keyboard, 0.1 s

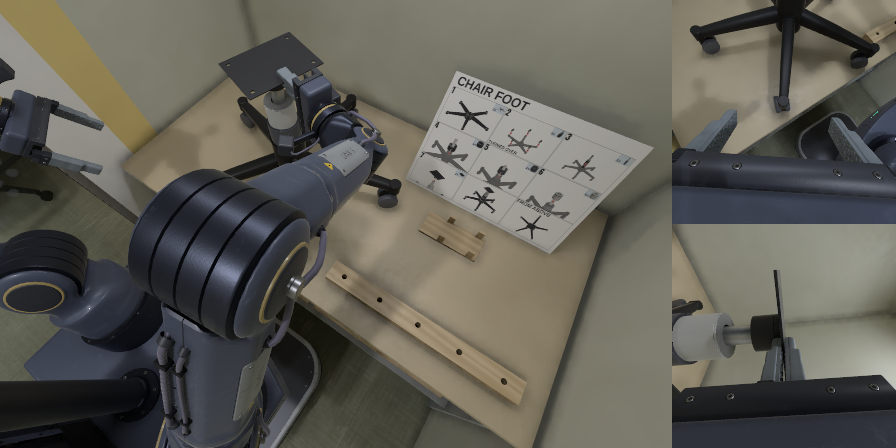R -100 372 487, -58 -2 81, 1 -100 -1, 3. L -491 458 410, 59 79 19, 31 0 -95, 110. Base. Camera 743, -2 89 45, 100 2 0

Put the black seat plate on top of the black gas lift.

R> z27
